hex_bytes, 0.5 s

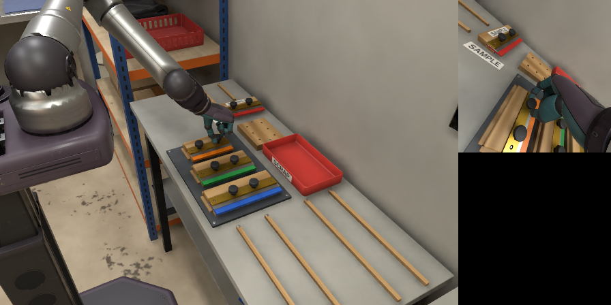R -31 647 919, 0 100 0, 89 0 46, 7, tips 6 30 124, 24 60 125, 7 45 69, -10 42 62, -21 41 56. Base. Camera 1552, 0 61 79, 100 0 0

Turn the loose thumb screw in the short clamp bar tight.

800800800800800800FFF81F7A98017BB867818800800800800800800800800800800800800
